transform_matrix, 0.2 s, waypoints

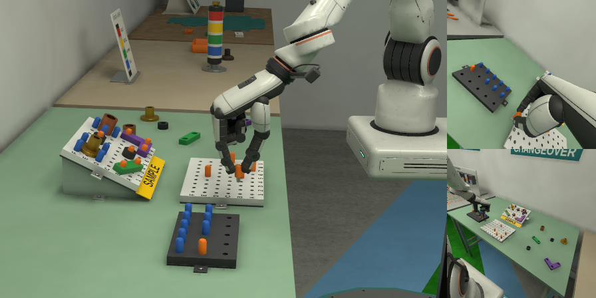R 504 385 102, 0 1 -100, 100 8 0, 0, tips 21 51 176, 23 81 178, 9 64 90, -14 60 80, -31 59 72. Camera 595 1799 591, -4 -95 -31, -100 3 3
matrix: -0.081 0.997 0.002 0.504 0.997 0.081 0.010 0.385 0.010 0.003 -1.000 0.102; gripper: 0.000; thumb: 0.021 0.051 0.176; index: 0.023 0.081 0.178; middle: 0.009 0.064 0.090; ring: -0.014 0.060 0.080; little: -0.031 0.059 0.072

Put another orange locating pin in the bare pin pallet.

matrix: -0.002 1.000 -0.003 0.496 1.000 0.002 -0.006 0.332 -0.006 -0.003 -1.000 0.063; thumb: 0.021 0.059 0.174; index: 0.024 0.073 0.176; middle: 0.009 0.063 0.090; ring: -0.015 0.061 0.079; little: -0.030 0.059 0.072
